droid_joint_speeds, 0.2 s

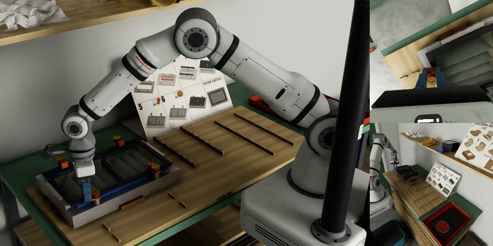R joints -47 48 86 0 46 -20, 483 453 97, 1 1 -100, 92 -39 0, 19. Torso joints 586. Camera -490 947 886, 66 -58 -48, -66 -75 -1

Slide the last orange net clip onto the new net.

[0.07, 0.02, -0.02, -0.02, 0.03, 1.95, 0.85, 0.000]
